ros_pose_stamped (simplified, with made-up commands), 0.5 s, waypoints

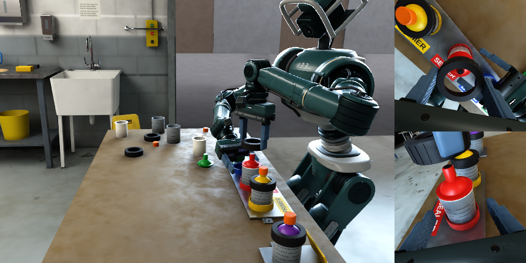R 340 236 58, -25 91 -34, 96 27 0, 82. L 329 270 153, 0 0 -100, 59 -81 0, 68. Base. Camera 577 1263 490, -8 -95 -29, -100 8 1
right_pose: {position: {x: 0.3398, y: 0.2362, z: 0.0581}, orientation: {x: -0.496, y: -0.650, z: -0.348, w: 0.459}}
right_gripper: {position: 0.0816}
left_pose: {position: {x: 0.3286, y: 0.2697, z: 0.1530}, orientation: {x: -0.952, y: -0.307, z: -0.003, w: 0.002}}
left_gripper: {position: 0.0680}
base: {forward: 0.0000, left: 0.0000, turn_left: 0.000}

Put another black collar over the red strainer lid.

right_pose: {position: {x: 0.3340, y: 0.2538, z: 0.0513}, orientation: {x: -0.496, y: -0.650, z: -0.348, w: 0.459}}
left_pose: {position: {x: 0.3288, y: 0.2694, z: 0.1259}, orientation: {x: -0.952, y: -0.307, z: -0.003, w: 0.002}}
left_gripper: {position: 0.0581}
